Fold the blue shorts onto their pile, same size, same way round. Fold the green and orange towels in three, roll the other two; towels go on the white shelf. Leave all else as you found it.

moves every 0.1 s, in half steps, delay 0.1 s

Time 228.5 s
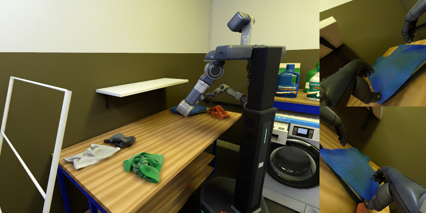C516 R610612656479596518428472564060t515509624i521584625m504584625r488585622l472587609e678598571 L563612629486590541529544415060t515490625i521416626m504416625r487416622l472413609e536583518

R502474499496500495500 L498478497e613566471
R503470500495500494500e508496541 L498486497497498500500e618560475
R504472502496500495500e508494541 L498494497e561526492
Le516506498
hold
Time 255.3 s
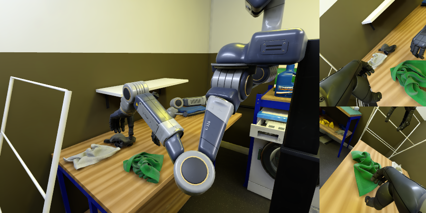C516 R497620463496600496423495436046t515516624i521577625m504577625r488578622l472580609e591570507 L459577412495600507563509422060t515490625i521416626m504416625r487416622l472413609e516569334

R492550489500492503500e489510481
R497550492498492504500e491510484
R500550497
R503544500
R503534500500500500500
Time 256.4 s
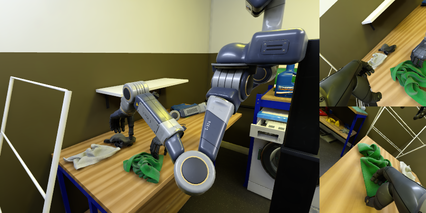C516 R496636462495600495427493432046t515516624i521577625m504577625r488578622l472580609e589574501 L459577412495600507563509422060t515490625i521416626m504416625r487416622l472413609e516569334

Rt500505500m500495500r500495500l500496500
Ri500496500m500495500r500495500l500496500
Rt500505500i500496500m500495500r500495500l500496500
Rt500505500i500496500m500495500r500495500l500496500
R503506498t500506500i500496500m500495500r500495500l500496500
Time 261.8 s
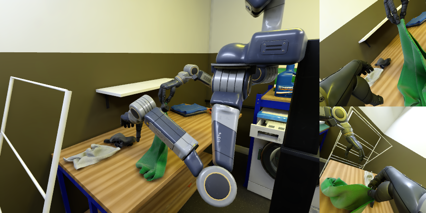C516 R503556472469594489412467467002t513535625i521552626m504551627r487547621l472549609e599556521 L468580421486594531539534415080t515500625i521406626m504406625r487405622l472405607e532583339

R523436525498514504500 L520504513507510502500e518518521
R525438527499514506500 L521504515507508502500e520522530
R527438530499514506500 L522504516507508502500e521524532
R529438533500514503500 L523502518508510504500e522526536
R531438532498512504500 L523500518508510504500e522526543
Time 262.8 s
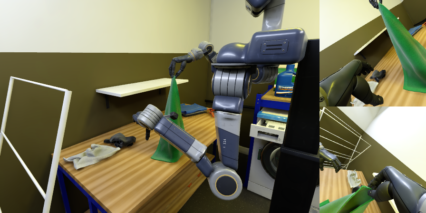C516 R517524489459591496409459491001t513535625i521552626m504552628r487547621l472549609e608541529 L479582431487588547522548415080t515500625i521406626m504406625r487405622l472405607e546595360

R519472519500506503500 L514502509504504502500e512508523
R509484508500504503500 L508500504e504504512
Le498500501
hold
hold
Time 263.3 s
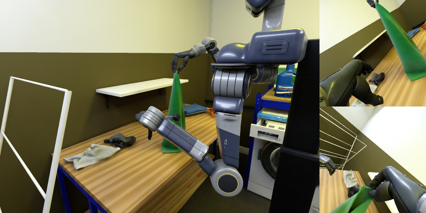C516 R520520492458591497410458494001t513535625i521552626m504552628r487547621l472549609e609539530 L481583433488587548521550416080t515500625i521406626m504406625r487405622l472405607e548596363

R503500498
hold
hold
L502500499
L500500497
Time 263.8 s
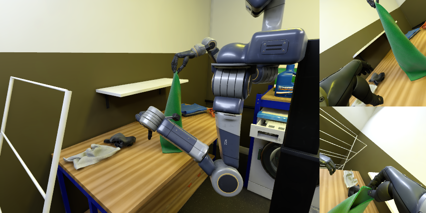C516 R520520492458591497410458493001t513535625i521552626m504552628r487547621l472549609e609539530 L481583433488587548521550416080t515500625i521406626m504406625r487405622l472405607e548596363

hold
hold
hold
hold
hold
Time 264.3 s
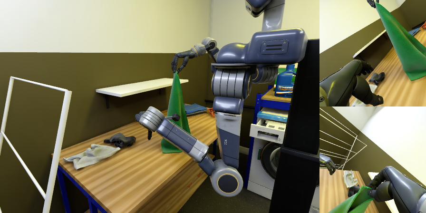C516 R520520492458591497410458493001t513535625i521552626m504552628r487547621l472549609e609539530 L481583432488587548521550416080t515500625i521406626m504406625r487405622l472405607e548596363

R502492499e501490502 L503494498e497494500
R502480499e501478502 L503482498e497482500
R503468498e500468500 L502468499e497468500
R503456498e497460500 L502456499e494458495
R503448498e496452501 L502448499e487454490
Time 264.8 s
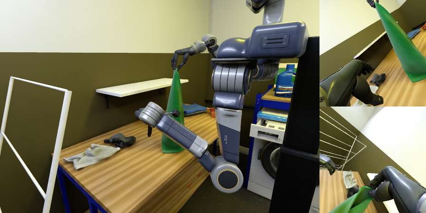C516 R520513492458591497410458493001t513535625i521552626m504552628r487547621l472549609e609532530 L481576432488587548521550416080t515500625i521406626m504406625r487405622l472405607e547590362

R502452499e496454501 L502452499e492456493
R502458499e497460500 L502458499e497458500
R502462499e500462500 L503462500e501460502
R503460498e500460500 L504462499e500460500
R504460499e500462500 L503460498e498460501
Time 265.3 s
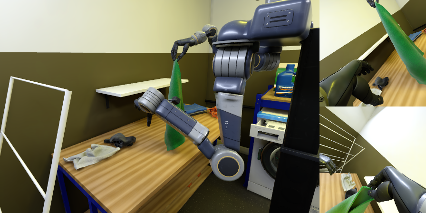C516 R519501492458591497410458494001t513535625i521552626m504552628r487547621l472549609e609520530 L481564432488587548521550416080t515500625i521406626m504406625r487405622l472405607e546579361

R504458499e499460498 L502458499e497460500
R502460499e499460498 L502460499e497458500
R502460499e499460498 L502460499e497460500
R502460499e497462500 L502460499e497460500
R503466498e502466499 L503466498e502462503
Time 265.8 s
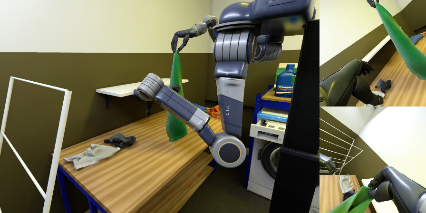C516 R520490492458591497410458493001t513535625i521552626m504552628r487547621l472549609e609509530 L481553432488587548521550416080t515500625i521406626m504406625r487405622l472405607e546567362

R503478498e504476499 L503478498e510468510
Le506484508
hold
hold
hold
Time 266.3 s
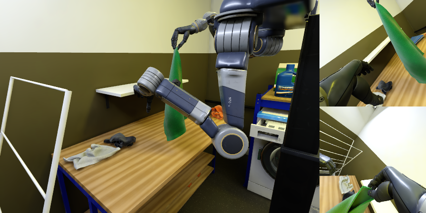C516 R520488492458591497410458494001t513535625i521552626m504552628r487547621l472549609e610506530 L481550432488587548521550416080t515500625i521406626m504406625r487405622l472405607e548564363

hold
hold
hold
hold
hold
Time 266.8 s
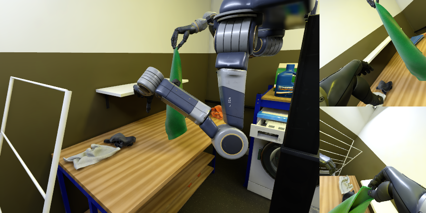C516 R520488492458591497410458493001t513535625i521552626m504552628r487547621l472549609e610506530 L481550432488587548521550416080t515500625i521406626m504406625r487405622l472405607e548564363

hold
hold
hold
hold
hold
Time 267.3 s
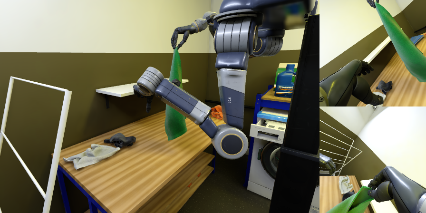C516 R520488492458591497410458493001t513535625i521552626m504552628r487547621l472549609e610506530 L481550432488587548521550416080t515500625i521406626m504406625r487405622l472405607e548564363

hold
hold
hold
hold
hold
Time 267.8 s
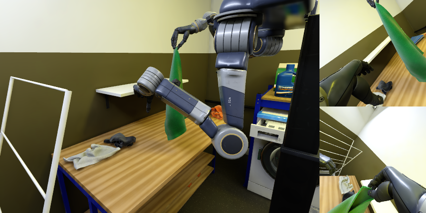C516 R520488492458591497410458493001t513535625i521552626m504552628r487547621l472549609e610506530 L481550432488587548521550416080t515500625i521406626m504406625r487405622l472405607e548564363

hold
hold
hold
hold
hold
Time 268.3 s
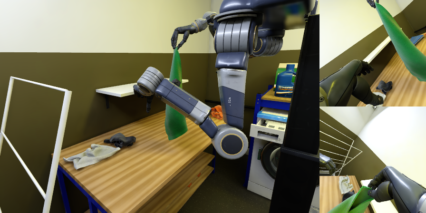C516 R520488492458591497410458493001t513535625i521552626m504552628r487547621l472549609e610506530 L481550432488587548521550416080t515500625i521406626m504406625r487405622l472405607e548564363

hold
hold
hold
hold
hold
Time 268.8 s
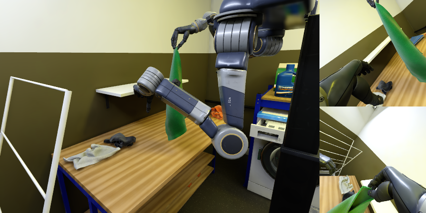C516 R520488492458591497410458493001t513535625i521552626m504552628r487547621l472549609e610506530 L481550432488587548521550416080t515500625i521406626m504406625r487405622l472405607e548564363

hold
hold
hold
hold
hold
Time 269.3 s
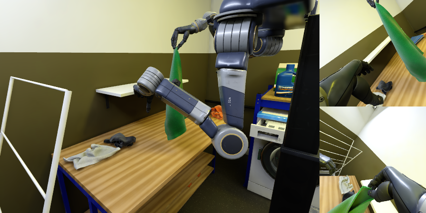C516 R520488492458591497410458493001t513535625i521552626m504552628r487547621l472549609e610506530 L481550432488587548521550416080t515500625i521406626m504406625r487405622l472405607e548564363

hold
hold
hold
hold
hold
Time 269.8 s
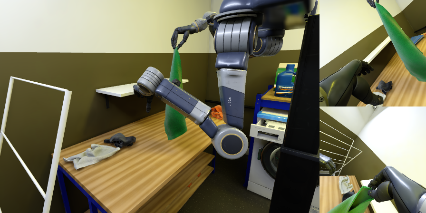C516 R520488492458591497410458493001t513535625i521552626m504552628r487547621l472549609e610506530 L481550432488587548521550416080t515500625i521406626m504406625r487405622l472405607e548564363

hold
hold
hold
hold
hold
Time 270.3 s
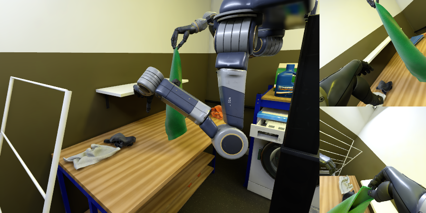C516 R520488492458591497410458493001t513535625i521552626m504552628r487547621l472549609e610506530 L481550432488587548521550416080t515500625i521406626m504406625r487405622l472405607e548564363

hold
hold
hold
R503498500500504500500 L506502501500502500500
R502498503500508500500 L510506503498502501500e507504517
R502498506501512502500 L515508506500502503500e515506531
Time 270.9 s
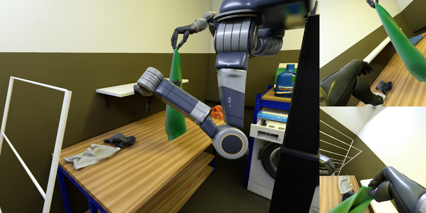C516 R520488493458591498409458496001t513535625i521552626m504552628r487547621l472549609e610506530 L482551433488587548520549415080t515500625i521406626m504406625r487405622l472405607e549564365

R503496508501514502500 L519508509498504504500e519506533
R503496510501516502500 L522510509496504505500
R503498510501518502500 L523512511498504504500
R502498509501518502500 L521514512497504502500
R500496507500518503500 L523512511497504502500
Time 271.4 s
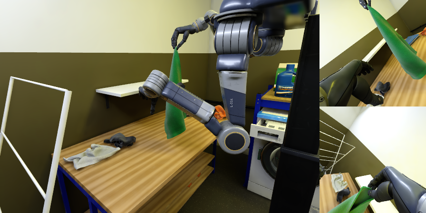C516 R520487496457590506411456510001t512535625i521552626m504552628r487547621l472549609e610503531 L487554436487587547515548414080t515500625i521406626m504406625r487405622l472405607e555565375

R500498507500518503500 L523512511498504504500
R502498509502518503500 L524512512496504505500
R502498509502518503500 L524512512496504505500e523498525
R502496509501518502500 L524512512498504504500e523498518
R500496507501516502500 L524512512497506502500e524496522
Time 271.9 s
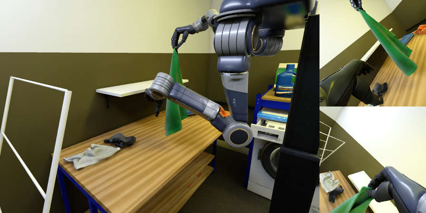C516 R519487500456589514415454525001t512535625i521552626m504552628r487547621l472549609e608500531 L493558440485588545509547412080t515500625i521406626m504406625r487405622l472405607e564565384

R500498507501518502500 L521512512497504502500e525492527
R502498509501518502500 L521512512498504504500e528492524
R502496509501518502500 L524512512498504504500
R500498507501518502500 L524512512496504505500
R500498507500518503500 L524510515496504505500
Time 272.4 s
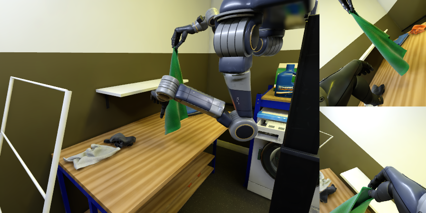C516 R519487503458588522421452538001t512536625i521552626m504552628r487547621l472549609e606496531 L499562444483589543504544410080t515500625i521406626m504406625r487405622l472405607e572562392

R500496507500518503500 L522510513498504504500
R500498507501518502500 L522512513498504504500
R500498507501518502500e493480500 L524512515498504504500
R500496507502518503500 L525510514496504505500
R500496507502516503500 L525510514500506510500e535482517
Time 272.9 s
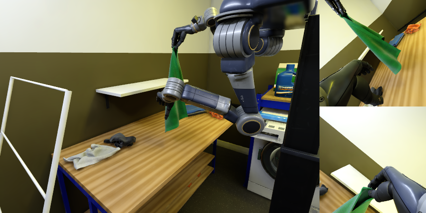C516 R519486506460587529430450551001t512536625i521551626m504552628r487547621l472549609e603492530 L505565448481589541499542409080t515500625i521406626m504406625r487405622l472405607e580559395

R500496507501514502500 L525512514501506514500e543476518
R500498507501514502500 L525512514502506516500e545474514
R502498509503514500500 L525512514502506516500
R500496510503514500500 L525512514502506516500
R499498508501514502500 L525512514501506519500
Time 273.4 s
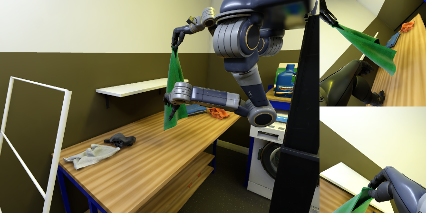C516 R519486510463586536438449559001t511536625i521551626m504552628r487547621l472549609e600489529 L511568453470585544487542410080t515500625i521406626m504406625r487405622l472405607e592552398

R499498508501514502500 L525512514501504519500e544466512
R500498507503514500500 L525512514502504516500e539462523
R501498504 L516508508e520476517
R500498500500502500500 L506502501
R500498497
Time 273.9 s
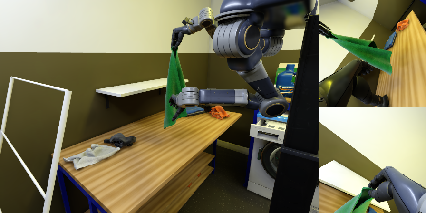C516 R518486512466585540444448564001t511536625i521551626m504552628r487547621l472549609e597487529 L515571456462580546480541411080t515500625i521406626m504406625r487405622l472405607e601545401

hold
hold
hold
R501498494 L500498497
hold
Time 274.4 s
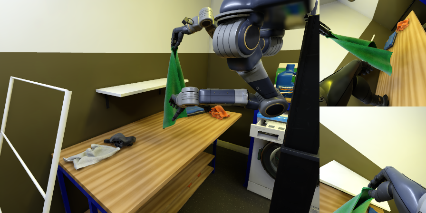C516 R518486512466585540444448564001t511536625i521551626m504552628r487547621l472549609e597487529 L515570456463581546480542411080t515500625i521406626m504406625r487405622l472405607e600545401

hold
hold
hold
hold
Le497494517
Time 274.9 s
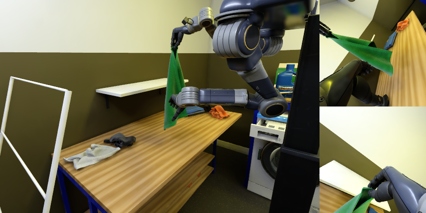C516 R518486511466585540444448564001t511536625i521551626m504552628r487547621l472549609e597487528 L515570456463581546480542411080t515500625i521406626m504406625r487405622l472405607e600545401

Le499482538
Le498474551
Le496470555
Le493470555
Re482530493 Le493480535
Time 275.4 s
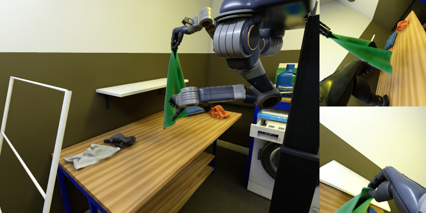C516 R518486512466585540444448564001t511536625i521551626m504552628r487547621l472549609e597487528 L515570456463581546480542411080t515500625i521406626m504406625r487405622l472405607e600538414

R501496494e460568483
Re449582471
Re452580466
Re455574459
Re456570453
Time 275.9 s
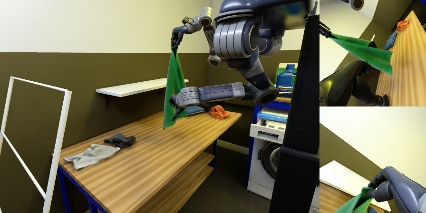C516 R518485511466585540444448564001t511536625i521551626m504552628r487547621l472549609e585507521 L515570456463581546480542411080t515500625i521406626m504406625r487405622l472405607e600537416

Re456564448
Re457558442 L500498497
Re459552438
Re461548434
Re463542430
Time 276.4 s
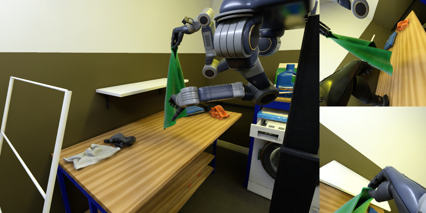C516 R518485511466585539444448564001t511536625i521551626m504552628r487547621l472549609e573522504 L515570456463581546480541411080t515500625i521406626m504406625r487405622l472405607e600537416

Re466536428
Re469530424
Re471524424
Re473520420
Re475514416
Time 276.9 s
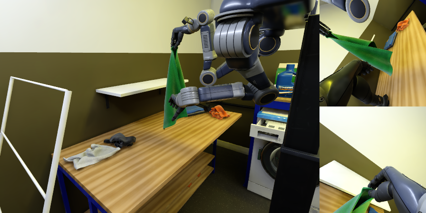C516 R518485511466585540444448564001t511536625i521551626m504552628r487547621l472549609e564530483 L515570456463581546480542411080t515500625i521406626m504406625r487405622l472405607e600537416

Re477508415
Re480502415
Re483494413
R502498499500502500500e487490418 L504500499501502502500
R502498503501508502500e495494449 L512506506502504509500e514498482
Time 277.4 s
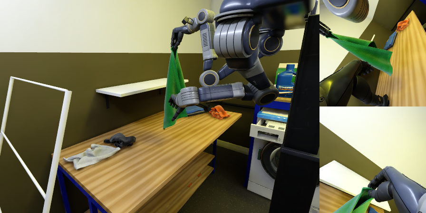C516 R518485511466585540444448564001t511536625i521551626m504552628r487547621l472549609e559529459 L515570456463580547479542412080t515500625i521406626m504406625r487405622l472405607e600537416

R502498509503512500500 L522510513501504514500e528490474
R501498512503514500500 L527512517502504516500e531484477
R501496512501516502500 L527512517503506518500e528480484
R500496510501516502500 L527512517503506518500e523472498
R499498508504514502500 L526512515500506517500e520466510
